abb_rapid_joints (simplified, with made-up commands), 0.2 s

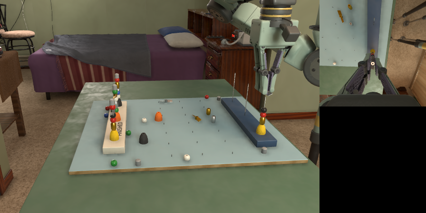R joints 44 113 -56 129 -50 99 3, 473 150 152, -1 0 -100, -100 -4 0, 9. Torso joints 600. Base. Camera 774 783 355, -7 -93 -37, -100 8 0
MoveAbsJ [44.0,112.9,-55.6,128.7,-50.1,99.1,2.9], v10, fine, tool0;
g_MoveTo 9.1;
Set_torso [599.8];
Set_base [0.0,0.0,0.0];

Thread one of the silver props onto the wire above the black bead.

MoveAbsJ [44.1,112.6,-56.1,129.3,-50.6,98.6,3.0], v30, fine, tool0;
g_MoveTo 7.8;
Set_base [-0.1,0.0,0.0];
